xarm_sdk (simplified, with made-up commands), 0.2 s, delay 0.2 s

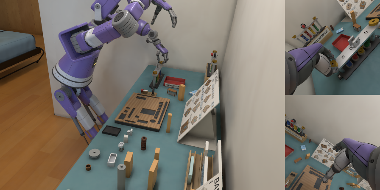R 462 -26 1304, 0 0 -100, 100 0 0, 96, tips 15 -12 123, 21 106 124, 4 106 125, -13 107 122. L 397 451 918, -1 0 -100, -96 29 0, 21, tips 21 -29 123, 23 -66 125, 5 -64 124, -10 -41 57. Base. Camera 676 -1297 1552, -20 86 -47, 96 26 6
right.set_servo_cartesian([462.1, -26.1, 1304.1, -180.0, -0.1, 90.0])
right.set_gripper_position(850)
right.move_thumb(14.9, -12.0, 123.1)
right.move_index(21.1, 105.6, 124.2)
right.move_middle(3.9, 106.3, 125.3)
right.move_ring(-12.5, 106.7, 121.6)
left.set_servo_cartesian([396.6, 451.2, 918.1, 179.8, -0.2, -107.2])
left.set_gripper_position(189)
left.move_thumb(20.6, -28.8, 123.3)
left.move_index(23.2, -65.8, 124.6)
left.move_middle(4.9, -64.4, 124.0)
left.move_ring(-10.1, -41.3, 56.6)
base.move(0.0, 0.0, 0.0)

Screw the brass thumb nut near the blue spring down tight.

right.set_servo_cartesian([461.9, -25.9, 1304.0, -180.0, -0.1, 90.0])
left.set_servo_cartesian([397.4, 451.6, 919.1, 179.8, -0.3, -146.5])
left.set_gripper_position(51)
left.move_thumb(11.6, -50.1, 116.3)
left.move_index(22.2, -53.9, 121.5)
left.move_middle(6.0, -54.4, 120.0)
left.move_ring(-10.1, -43.3, 55.6)
